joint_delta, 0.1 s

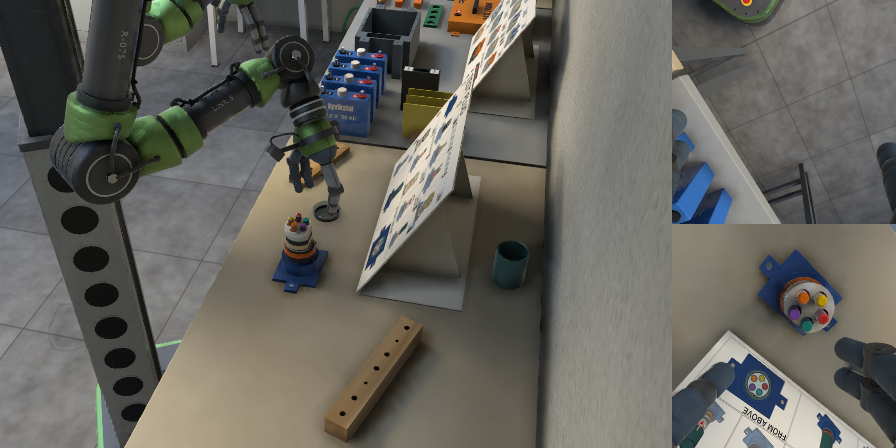R joints -22 -28 132 -42 -102 -96, 288 -216 1029, 2 -1 -100, -31 95 -1, 70, tips 0 -44 146, 12 43 147, -12 43 147. L joints 31 -16 126 -42 -105 -104, 271 420 1043, 0 0 -100, -51 86 0, 126, tips 0 75 145, 12 -74 147, -12 -74 147. Torso joints 813. Base. Camera 35 -1206 1802, 22 74 -64, 96 -28 0

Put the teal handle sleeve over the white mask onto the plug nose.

R598592521483473373501t500500500i500500500m500501500 B500500500
